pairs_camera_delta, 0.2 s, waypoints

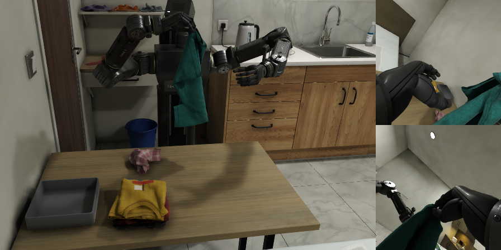R 14 -348 1213, 82 44 36, 54 -80 -27, 0, tips 17 38 102, 19 49 106, 4 44 105, -10 40 103, -23 42 92. L 186 -194 1250, -99 11 2, -3 -42 91, 59, tips 13 -4 104, 18 -75 105, 4 -75 105, -11 -76 102, -23 -75 92. Base. Camera 1489, 2 -91 -42

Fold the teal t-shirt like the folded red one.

R: position x=+0 y=+0 z=+0 thumb thumb_x=-1 thumb_y=+23 thumb_z=-13 index index_x=-3 index_y=-21 index_z=-9 middle middle_x=+0 middle_y=-7 middle_z=-4 ring ring_x=+0 ring_y=+0 ring_z=+0 little little_x=+0 little_y=+0 little_z=+0 | L: position x=+0 y=+0 z=+0 rotation rx=+0.0 ry=+0.1 rz=+0.0 grip=-1 thumb thumb_x=+0 thumb_y=+0 thumb_z=+0 index index_x=+0 index_y=+0 index_z=+0 middle middle_x=+0 middle_y=+1 middle_z=+0 ring ring_x=+0 ring_y=+0 ring_z=+0 little little_x=+0 little_y=-2 little_z=-1 | base forward=+0 left=+0 turn_left=+0.0
